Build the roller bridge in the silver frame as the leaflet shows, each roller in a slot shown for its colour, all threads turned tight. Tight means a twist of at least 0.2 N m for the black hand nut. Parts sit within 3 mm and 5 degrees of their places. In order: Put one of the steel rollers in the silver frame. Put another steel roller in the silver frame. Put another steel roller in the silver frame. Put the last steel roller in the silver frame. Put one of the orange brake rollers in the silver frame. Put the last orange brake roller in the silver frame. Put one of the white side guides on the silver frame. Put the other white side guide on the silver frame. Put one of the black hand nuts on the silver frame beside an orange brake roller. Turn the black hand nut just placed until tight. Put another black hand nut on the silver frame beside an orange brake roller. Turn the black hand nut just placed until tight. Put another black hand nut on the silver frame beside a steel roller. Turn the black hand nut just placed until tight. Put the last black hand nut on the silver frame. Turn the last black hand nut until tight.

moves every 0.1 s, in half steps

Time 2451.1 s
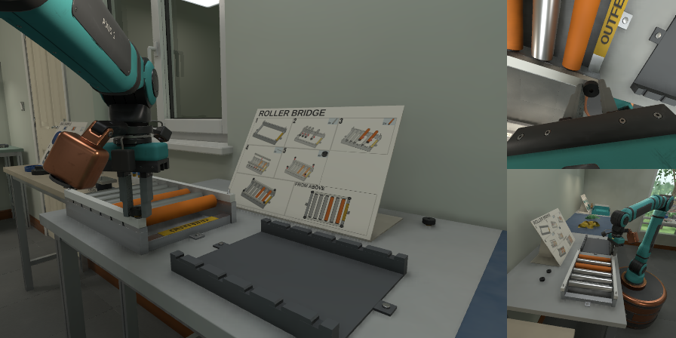C510 R445546394500600500598500482024

R501498498
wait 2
R501498498501544498500
R501498498500590500500
R501498498500624500500
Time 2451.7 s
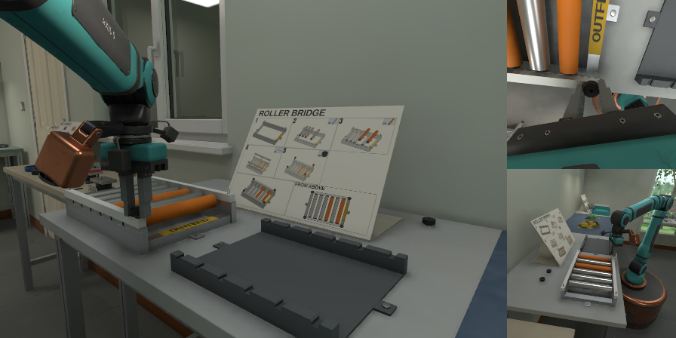C510 R445546394500600500588500453024

R501498496500632500500
R503498497500634500500
R503498497500634500500
R503498497500634500500
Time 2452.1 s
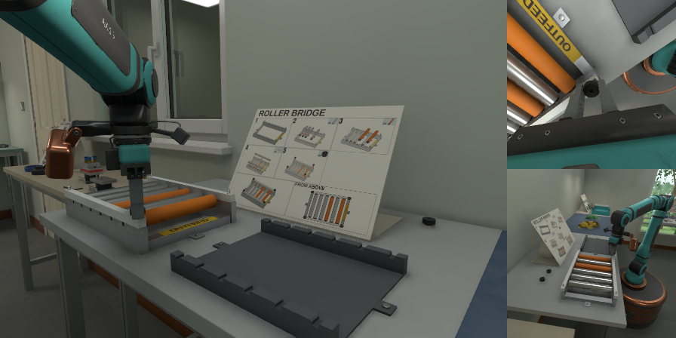C510 R445547394500600500528500404024

R503498497500634500500
R503498497500634500500
R503498497500634500500
R503498497500634500500
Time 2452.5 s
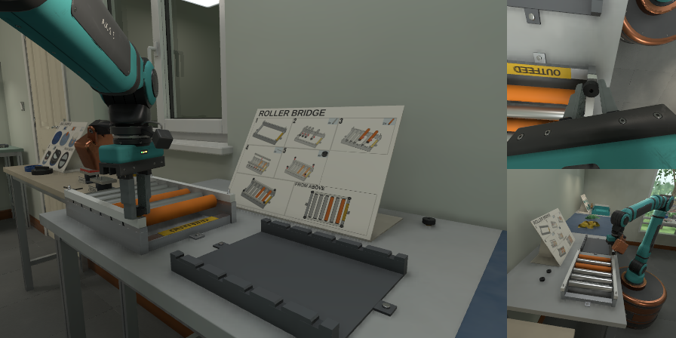C510 R445547394500600500450500413024

R501498496500634500500
R501498496500634500500
R502498494500634500500
R502498494500634500500
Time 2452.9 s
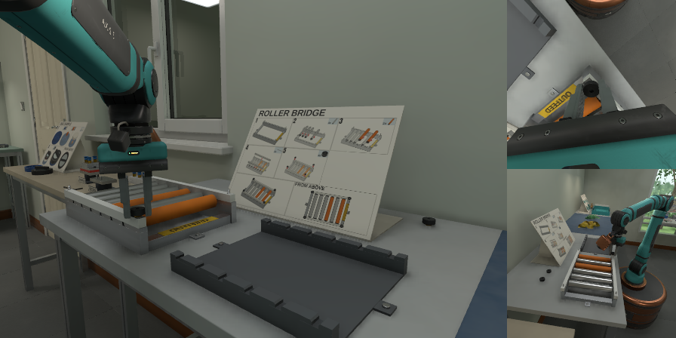C510 R445547394500600501403500476024

R502498494500634500500
R502498494500634500500
R502498494500634500500
R502498494499634502500
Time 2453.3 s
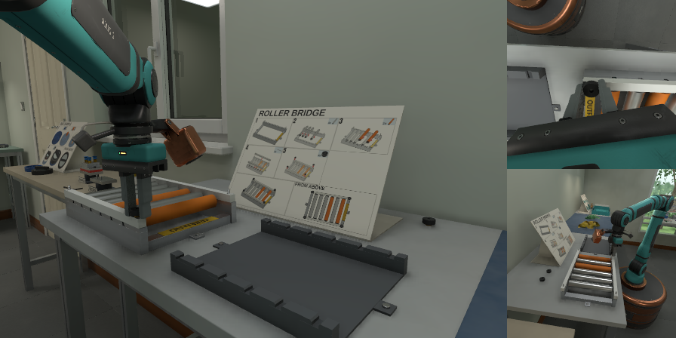C510 R445547394500600501416500554024

R501498496499634502500
R501498496499634502500
R501498496498636501500
R501498496498636501500
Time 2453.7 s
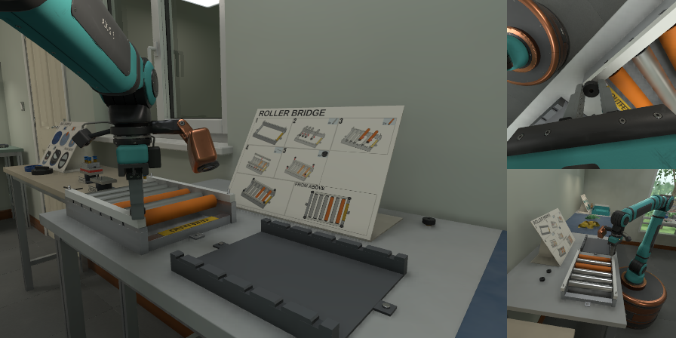C510 R445547394500600501481499598024

R501498496499634502500
R501498496500634500500
R501498496500634500500
R501498496499636502500
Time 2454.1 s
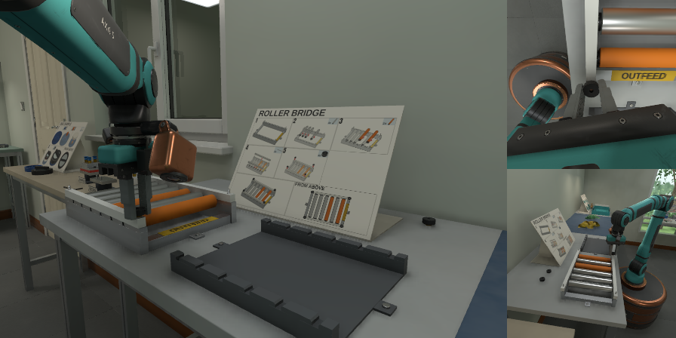C510 R446547394500600501557499582025

R501498496499636502500
R501498498500472500500
hold
hold
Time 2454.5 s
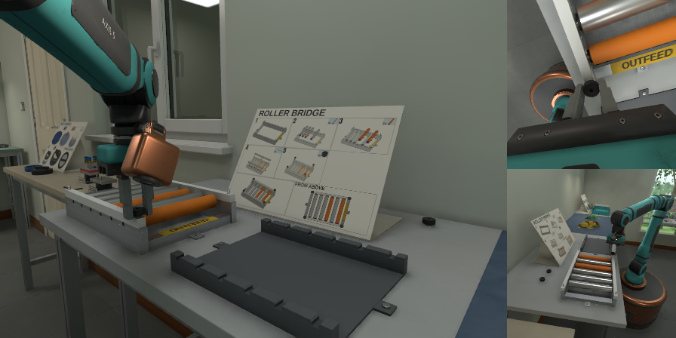C510 R446547394500600500565500576025

hold
hold
R501498498501506498500
R501498498501514498500
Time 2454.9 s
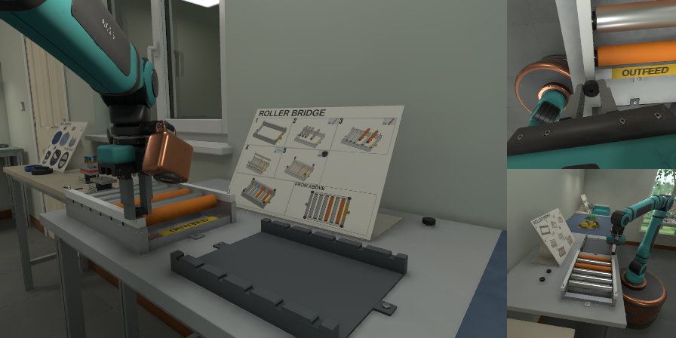C510 R446547394500600500556499583024

R501498498500522500500
R501498498502526501500
R500498500502526501500
R500498500502524501500
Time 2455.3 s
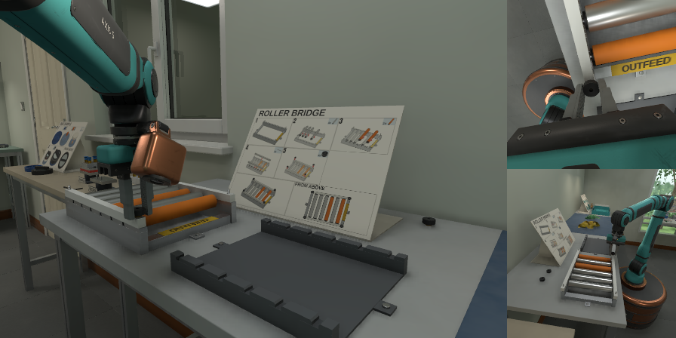C510 R446547393500600501567499574025

R498498499500518500500
hold
hold
hold
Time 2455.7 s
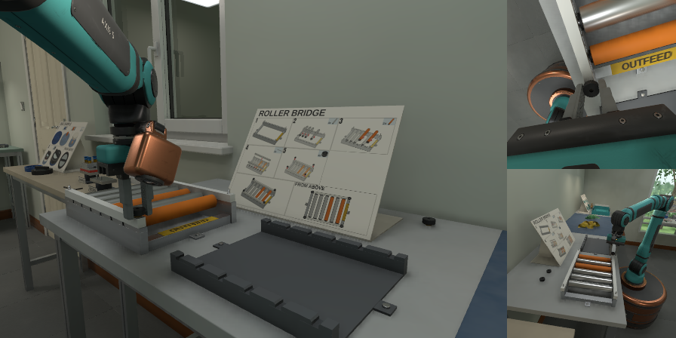C510 R446547394501600500571499570025

R501498498502508501500
R501498498502514501500
R501498498500520500500
R501498498500520500500
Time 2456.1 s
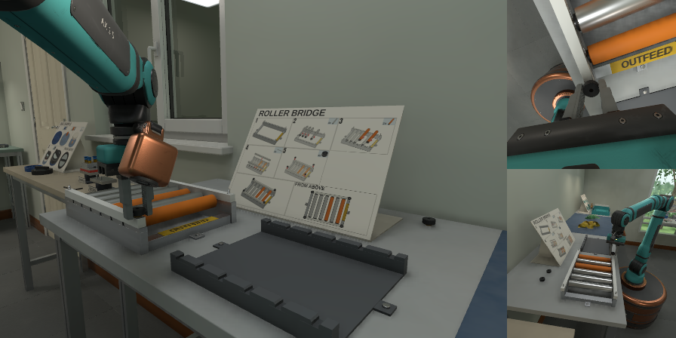C510 R446547393500600501576499565025

R500498500500516500500
hold
hold
hold
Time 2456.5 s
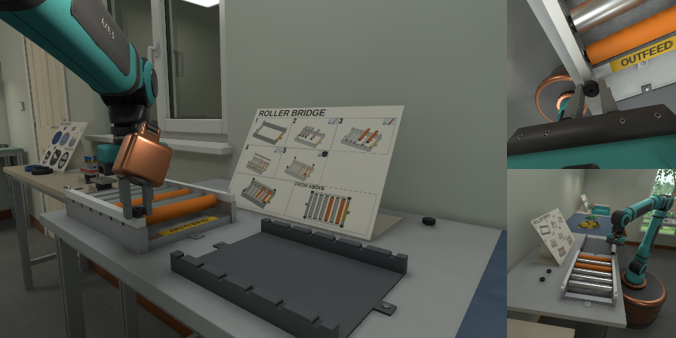C510 R446547394500600501579499561025

R501498498500508500500
R501498498500514500500
R501498498500520500500
R500498500502520501500
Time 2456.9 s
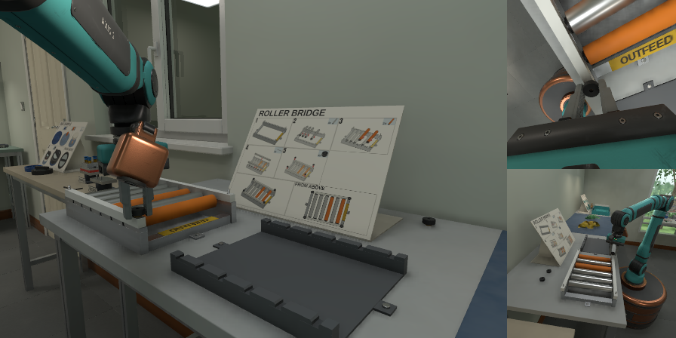C510 R446547393500600500584500555025

hold
hold
R501498498501502498500
hold
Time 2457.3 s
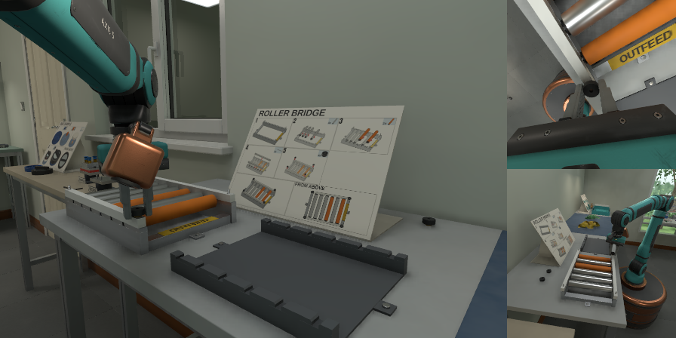C510 R445547394500600501586499551025

hold
R501498498500502500510
R501498498500500500508
hold
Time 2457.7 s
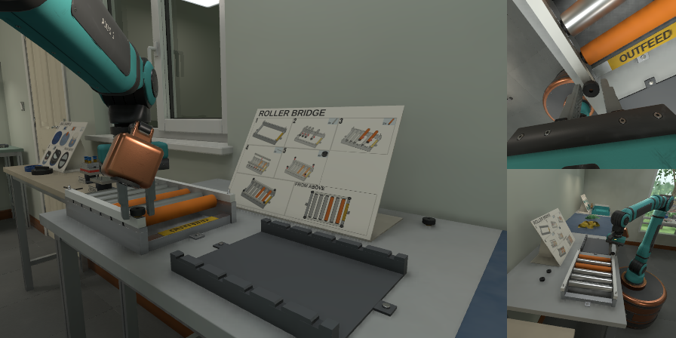C510 R446547394500600500586500551033

hold
R501498498500494500500
R501498498500456500500
R501498498500412500500
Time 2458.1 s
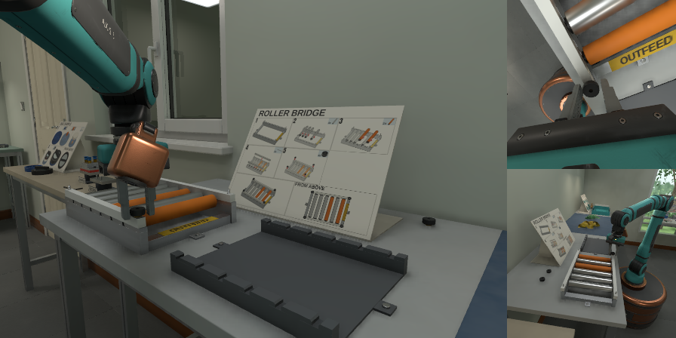C510 R446547394500600500579500562033

R501498498500378500500
R499496498501366498500
R499496498501364498500
R499496498501364498500
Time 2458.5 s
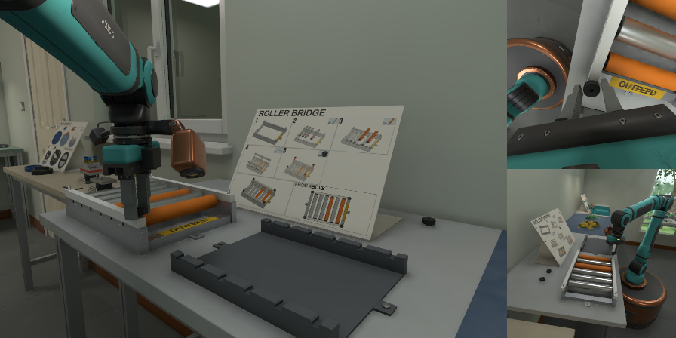C510 R445546394500600500511500599033

R501498498500364500500
R500498500500364500500
R501498498500364500500
R501498498500364500500
